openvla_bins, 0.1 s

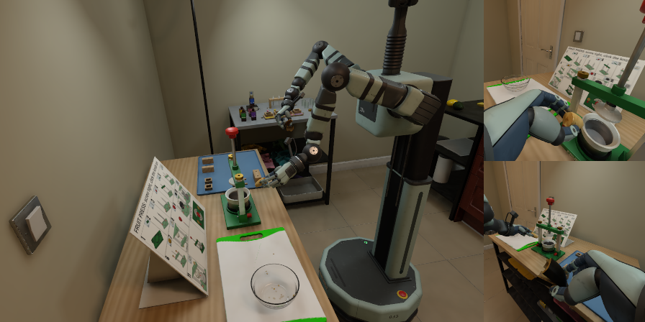R 213 -163 1336, 25 93 -26, -93 16 -33, 11, tips 13 23 105, 12 55 106, 6 38 53, -8 36 48. L 85 73 1037, -76 39 52, 33 -45 83, 22, tips 13 -22 104, 20 -56 106, 5 -57 105, -8 -34 53. Base. Camera 1529, -7 -89 -45

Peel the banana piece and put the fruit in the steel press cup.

127 129 127 128 128 128 0 128 128 128 128 128 128 128 128 128 128 128 128 127 129 128 128 128 128 61 128 128 128 128 128 128 128 128 128 128 128 128 128 129 128
